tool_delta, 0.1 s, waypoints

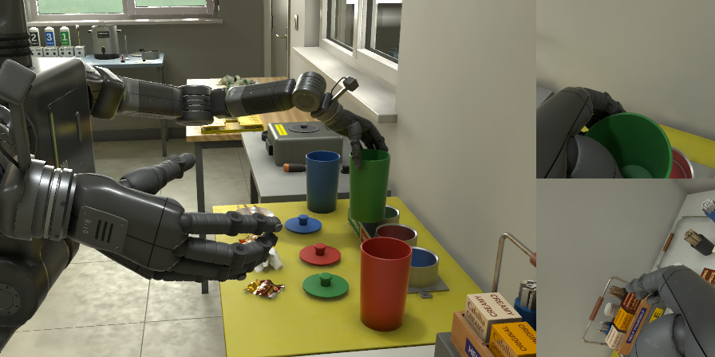R -42 202 511, 65 8 75, 69 34 -64, 96, tips 15 -12 123, 21 106 124, 4 106 125, -13 107 122, -28 104 102. L 244 434 1325, 37 86 -35, -67 -2 -74, 92, tips 15 11 123, 21 -95 125, 4 -96 125, -12 -94 122, -27 -88 110. Base. Camera 662, 0 34 94, 100 0 0

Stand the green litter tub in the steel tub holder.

R500500501 L481409493505499491485t500480504i500512501m500509500r500502500l500500500 B500500500
